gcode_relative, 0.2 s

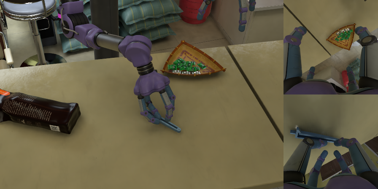R 749 -387 865, 56 -7 -83, 82 -13 56, 38, tips 0 -29 179, 29 0 179, 0 29 178, -28 0 178. L 729 -26 1154, 0 0 -100, -46 -89 0, 195, tips 0 110 179, 110 0 179, 0 -110 179, -110 0 179. Camera 1285 -1109 1848, -48 53 -70, 73 69 3

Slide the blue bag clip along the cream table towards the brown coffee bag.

T1 G91 G1 X-14.2 Y-29.0 Z-0.1 A-0.1 B0.5 C-3.0 S50.6
T1 M100 (thumb) 0.0 1.1 -0.8
